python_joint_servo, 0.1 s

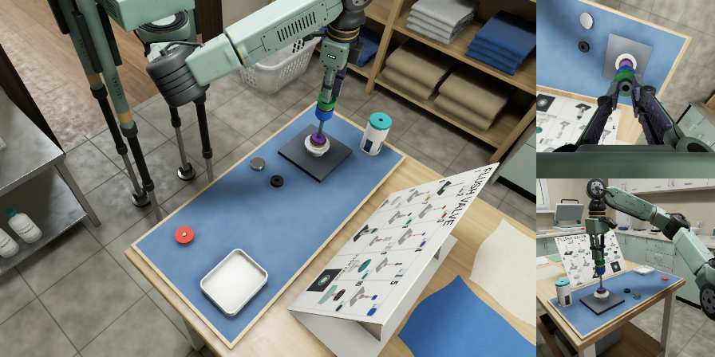R joints 28 115 -67 91 -63 110 -131, 653 183 237, 0 0 -100, -40 92 0, 20. Torso joints 618. Base. Camera 1074 -384 804, -44 41 -80, 64 77 5
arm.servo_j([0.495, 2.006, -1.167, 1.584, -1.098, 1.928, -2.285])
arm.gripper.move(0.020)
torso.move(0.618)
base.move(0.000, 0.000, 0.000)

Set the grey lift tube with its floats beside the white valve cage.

arm.servo_j([0.455, 2.070, -1.136, 1.469, -1.069, 2.001, -2.315])
arm.gripper.move(0.000)
